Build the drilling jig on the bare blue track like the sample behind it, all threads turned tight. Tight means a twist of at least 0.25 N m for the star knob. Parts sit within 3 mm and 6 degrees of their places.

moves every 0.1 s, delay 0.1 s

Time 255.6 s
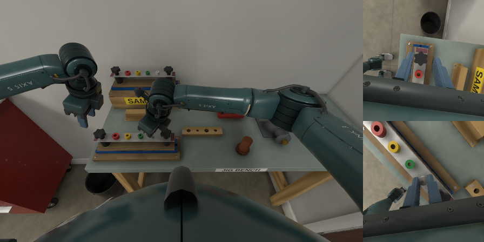C548 R472609334470594517550500586016e563558310 L425591334465594504509500600038e383541287 E500549

hold
R501500500
R501501499
R502503498
R501504499
R500505500
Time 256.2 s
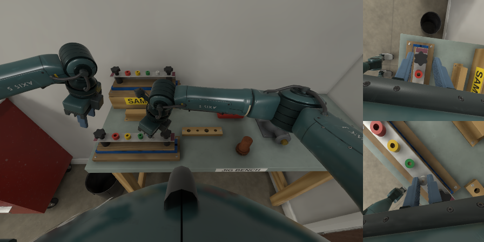C548 R473610334470594517550500587016e563558310 L425591334465594504509500600038e383541287 E500549

R500506500
R500506500
R500506500
R500508500500500500500
R500511500
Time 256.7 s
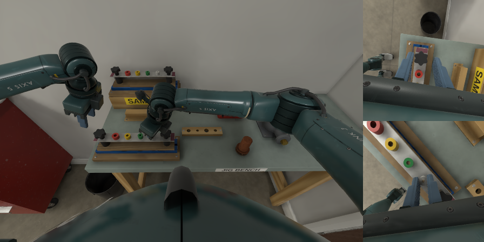C548 R473612334470594518550500587016e563559310 L425591334465594504509499600038e383541287 E500549

R500513500
R500513500
R500512499
R500514499
R500514500
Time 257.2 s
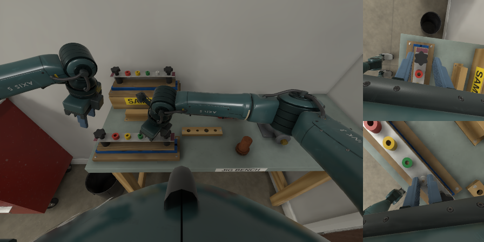C548 R473614334470593519550499587016e563561310 L425591334465594504509499600038e383541288 E500549

R500514500
R499501501500500500500
R500501500499500499500
hold
hold
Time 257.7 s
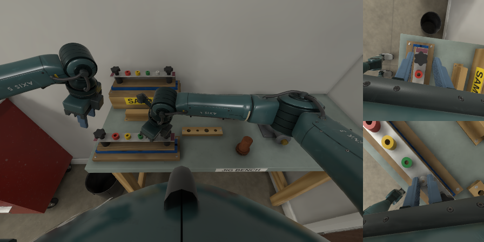C548 R473614334470594518550500587016e564561309 L425591334465594504509500600038e383541287 E500549

hold
hold
hold
R500499500
R500498500
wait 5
R500500500
hold
hold
hold
R500500500500500500515
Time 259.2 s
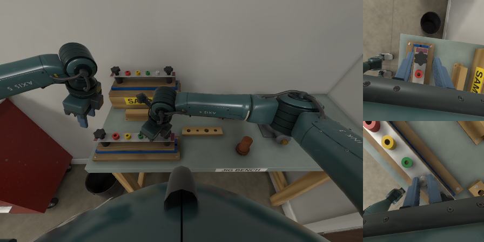C548 R473614334470594518550500587016e564561309 L425591334465594504509499600038e383541287 E500549

hold
hold
hold
R501495500
R501483500
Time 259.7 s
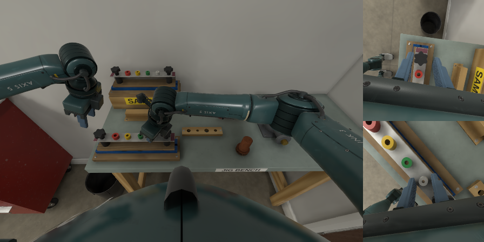C548 R473614334470594518550500587031e564561310 L425591334465594504509500600038e383541287 E500549

R505470499500500500510
R513463495
R521460493500500500519
R527461492
R528465491500500500511
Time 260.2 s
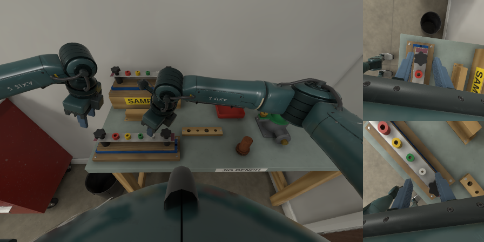C548 R478599332470594518550500587049e569553311 L425591334466594504509500600038e383541287 E500549

R522473492
R514482495
R506492498
R502498500
hold
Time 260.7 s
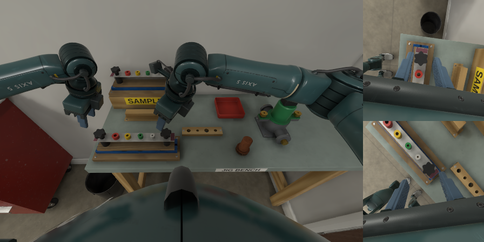C548 R488586329470594518550500586060e579547310 L425591334465594504509500600038e383541287 E500549

hold
hold
hold
hold
hold
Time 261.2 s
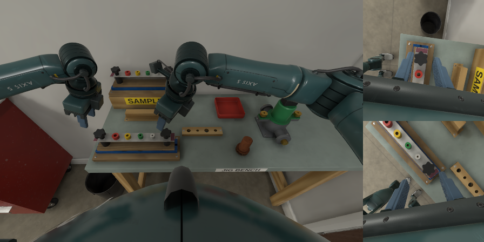C548 R488586329470594518550500587060e579547310 L425591334465594504509500600038e383541287 E500549

hold
hold
hold
hold
hold
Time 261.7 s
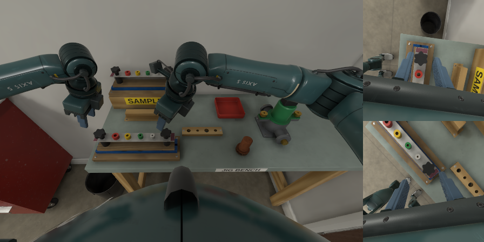C548 R488586329470594518550500587060e579547310 L425591334465594504509500600038e383541287 E500549

done
